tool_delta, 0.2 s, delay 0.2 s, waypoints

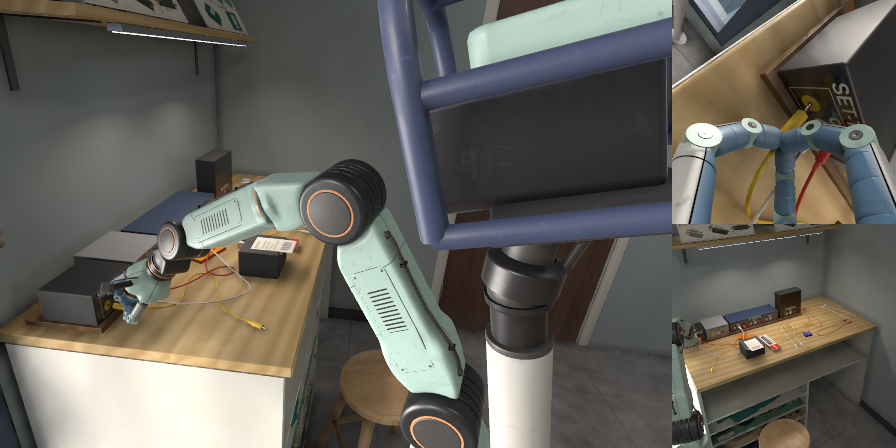R -413 527 718, -61 77 19, -25 -41 88, 0, tips 0 -10 133, 5 2 130, -8 6 134. Base. Camera 569, 3 39 92, 100 -7 0

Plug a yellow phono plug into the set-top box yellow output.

R504502504501501499499t500510493i490495493m513491488 B499500500
